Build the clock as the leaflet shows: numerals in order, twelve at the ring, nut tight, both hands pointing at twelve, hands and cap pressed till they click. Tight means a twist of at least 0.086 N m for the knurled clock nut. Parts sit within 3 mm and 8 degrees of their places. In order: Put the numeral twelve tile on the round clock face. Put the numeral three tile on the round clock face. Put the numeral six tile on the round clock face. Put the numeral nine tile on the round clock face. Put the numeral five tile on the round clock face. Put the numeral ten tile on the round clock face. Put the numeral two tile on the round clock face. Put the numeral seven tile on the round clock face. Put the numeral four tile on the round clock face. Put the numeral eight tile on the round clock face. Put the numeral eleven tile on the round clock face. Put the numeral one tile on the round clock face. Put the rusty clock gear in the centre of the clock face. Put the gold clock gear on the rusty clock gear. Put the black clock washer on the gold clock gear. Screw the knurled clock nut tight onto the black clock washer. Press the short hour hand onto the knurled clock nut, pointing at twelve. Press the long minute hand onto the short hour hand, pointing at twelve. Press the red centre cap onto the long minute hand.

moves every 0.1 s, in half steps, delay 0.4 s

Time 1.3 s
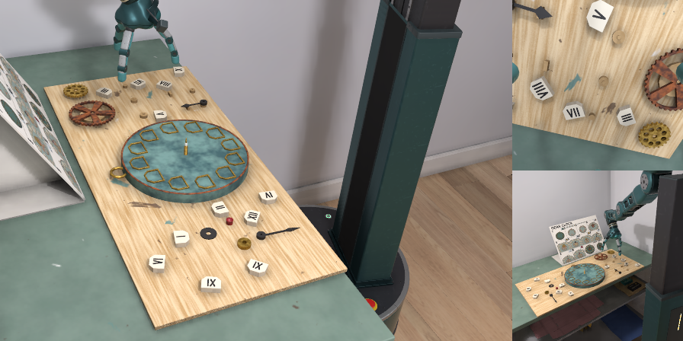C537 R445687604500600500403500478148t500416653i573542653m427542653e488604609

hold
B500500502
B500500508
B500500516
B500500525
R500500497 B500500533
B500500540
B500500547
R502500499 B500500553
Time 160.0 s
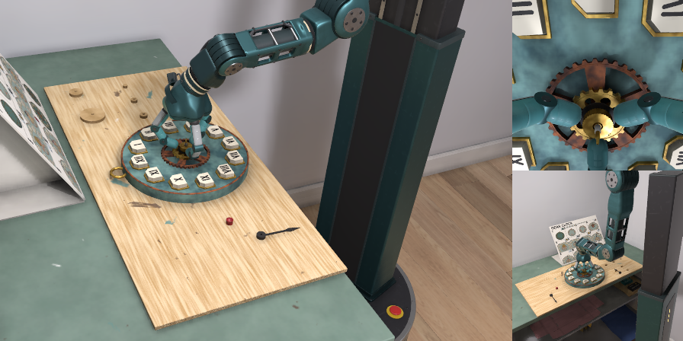C537 R478707546500600500600500492031t500476636i521512636m479512637e552636576

R500502500t500505500i496498500m505497500
R500502500500506500500t500498500i496498500m505497500
R502502501500542500500t500500499i498499499m503498498
R502502501498580499500t500505496i493496495m507496494
R497500501500604500500t500510494i490494492m511494491
R497500501501610498500m512493491
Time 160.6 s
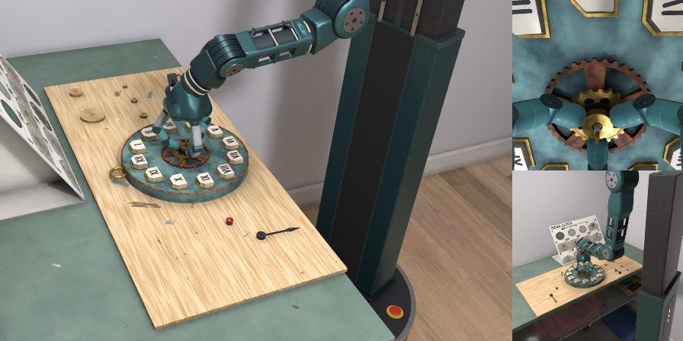C537 R478707545500600500600500491023t500479637i517510637m484510637e552636576

R497498501501612498500i491494494
R499498502500610500500m511493492
R499498502500610500500m511493492
R499498502501610498500m511493492
R499498502499612497500
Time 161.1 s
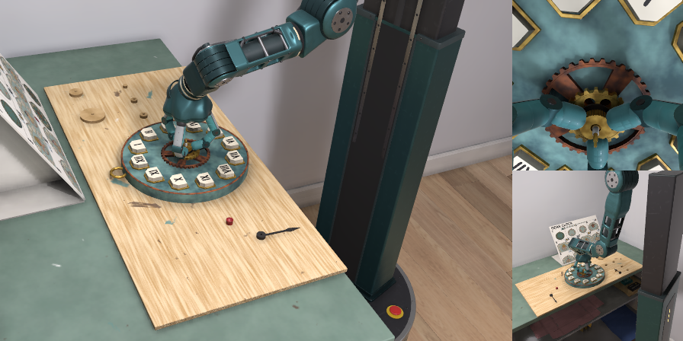C537 R478707545500600500565500424020t500480635i515509635m485509636e544633569

R501498503498610499500
R501498503498612499500
R501498503498612499500
R503498504498612499500
R504498502498610499500
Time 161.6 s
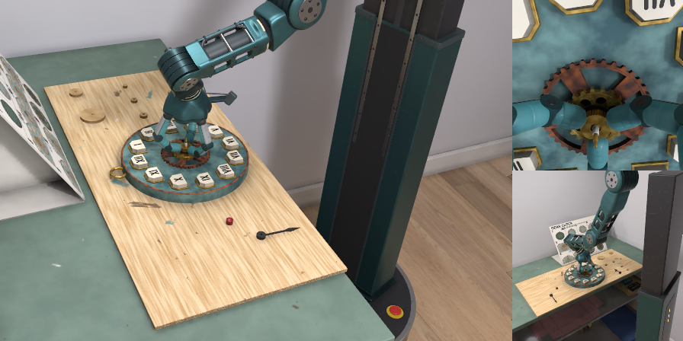C537 R478707545499600500463500407020t500480635i515509635m485509636e524624560

R504498502498610499500
R504498502496612498500i491494493m511492491
R504498502497612501500i491493493m511492491
R504498500497612501500i491493493m511492491
R504498500497612501500i490493493m510492491
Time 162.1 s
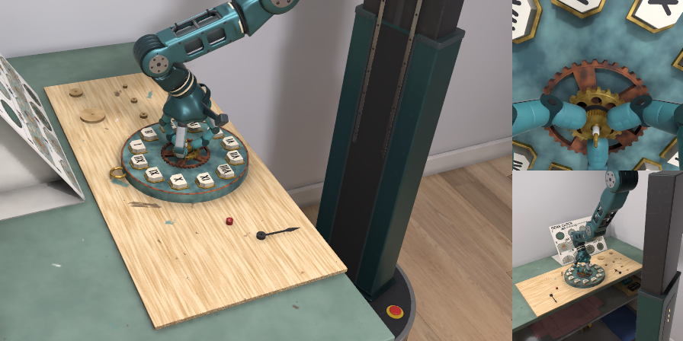C537 R478707545499600501404500471020t500480635i515509635m485509636e516619562

R503498499497612501500i491493493m511492491
R503498499497612501500i491493493m510492491
R503498499497612501500i491493493m510492491
R504498497497612501500i491493493m510492491
R502498496498612504500i491493493m510492491
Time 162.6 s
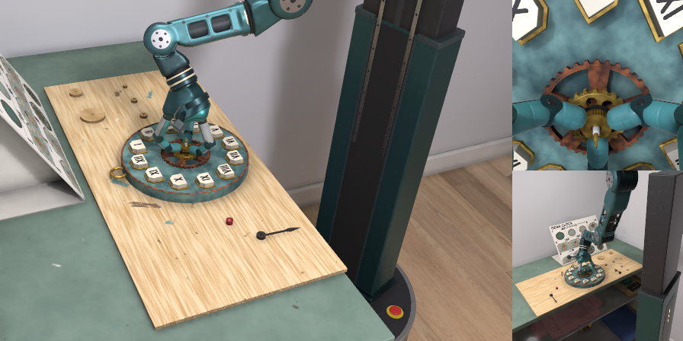C537 R478708546500600501424499565020t500480635i516509635m485509636e523625571

R502496496498612504500i491493494m510492492
R501496498499612502500t500508496i491493494m510492492
R501496498499604502500i491493493m510492491
R501498498501596503500i491493493m510492491
R499496497498576504500i491493493m510491491
